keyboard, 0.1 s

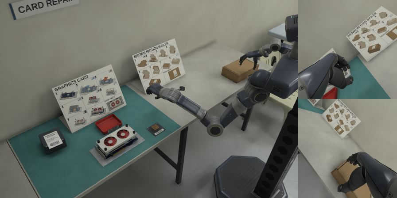R 716 1018 1636, -10 99 5, -86 -11 49, 84, tips 15 -3 125, 21 96 126, 4 96 125, -12 97 122, -28 97 106. L 32 1017 1293, -26 88 39, 49 47 -73, 26, tips 15 -26 124, 21 -67 125, 4 -67 125, -13 -68 122, -28 -70 109. Base. Camera 1988, 0 63 78, 100 0 0

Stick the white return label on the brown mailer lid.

R> x1 L> x1 B 1 32 0.0
